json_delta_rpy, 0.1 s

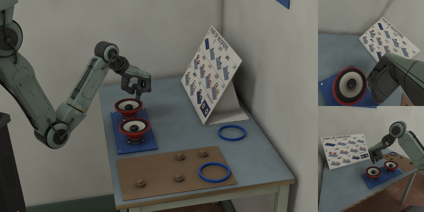R 556 -189 115, 0 0 -100, 85 -52 0, 0, tips 27 53 96, 23 60 150, 8 52 90, -13 48 80. Base. Camera -948 -1022 999, 79 39 -48, 42 -91 -5

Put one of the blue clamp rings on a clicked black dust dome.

{"arm": {"position": {"x": -2.1, "y": -23.8, "z": -1.6}, "rotation": {"roll": -0.1, "pitch": 0.1, "yaw": -3.0}, "index": {"index_x": 0.3, "index_y": -1.0, "index_z": 0.0}}}
